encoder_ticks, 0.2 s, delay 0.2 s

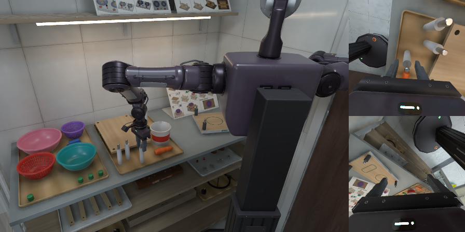R joints 3 102 -4 137 -58 20 63, 342 -229 298, 8 41 -91, -98 18 0, 110. L joints 67 106 -104 114 -54 -8 43, 239 481 104, 0 -1 -100, 79 61 -1, 44. Torso joints 858. Base. Camera -746 338 823, 88 -2 -48, -1 -100 2
2084,3213,2000,3609,1389,2277,2760,110,2806,3250,861,3350,1439,1954,2536,44,858,0,0,2048

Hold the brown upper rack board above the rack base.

2086,3213,1999,3610,1389,2277,2760,110,2786,3215,833,3322,1487,1945,2535,4,858,0,0,2048
